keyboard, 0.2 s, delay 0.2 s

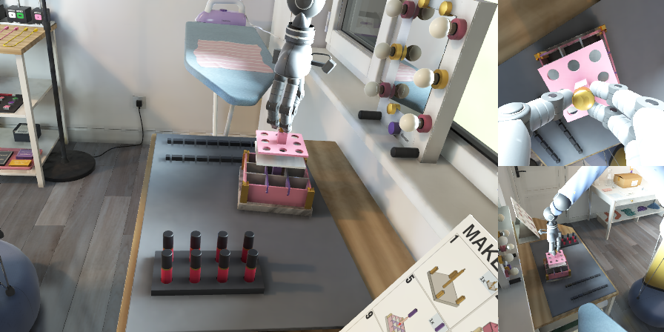R 123 366 869, -1 100 0, -43 0 -90, 18, tips 0 -21 177, 15 21 178, -15 19 177. Base. Camera 1337, 5 50 87, 99 -11 0

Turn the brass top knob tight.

> d1 e23 x15
